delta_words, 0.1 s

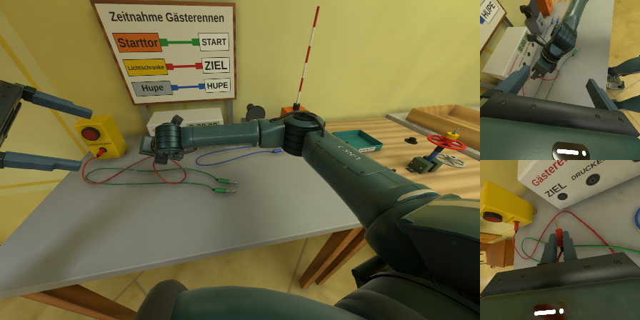R -274 323 437, -55 62 57, 83 47 29, 12. L -295 149 255, 65 61 46, 27 38 -89, 110. Base. Camera 394, 0 62 78, 100 0 0

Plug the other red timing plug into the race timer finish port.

R left 8 down 13 away 17 cw 6 tipleft 2 close 12 L right 0 B500500500
